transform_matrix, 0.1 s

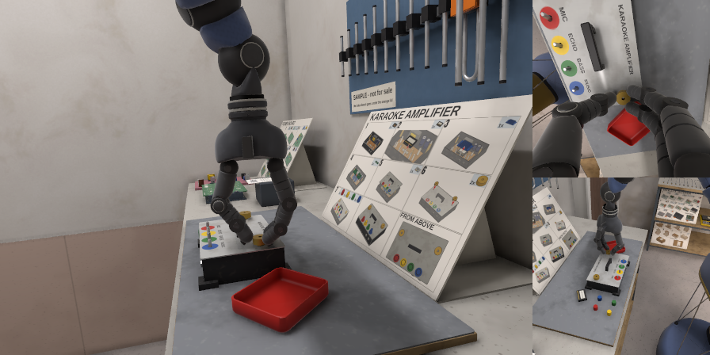R 631 -149 85, 0 0 -100, 86 -51 0, 15, tips 0 -19 176, 15 18 178, -15 18 177. Base. Camera 419 -614 252, 45 88 -16, 88 -46 -7
matrix: 0.508 0.861 -0.003 0.631 0.861 -0.508 0.000 -0.149 -0.001 -0.002 -1.000 0.085; gripper: 0.015; thumb: 0.000 -0.019 0.176; index: 0.015 0.018 0.178; middle: -0.015 0.018 0.177
base: 0.000 0.000 0.000

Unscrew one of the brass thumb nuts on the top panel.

matrix: 0.657 0.754 -0.004 0.631 0.754 -0.657 0.002 -0.149 -0.001 -0.004 -1.000 0.085; gripper: 0.020; thumb: 0.000 -0.021 0.176; index: 0.015 0.020 0.178; middle: -0.015 0.021 0.177
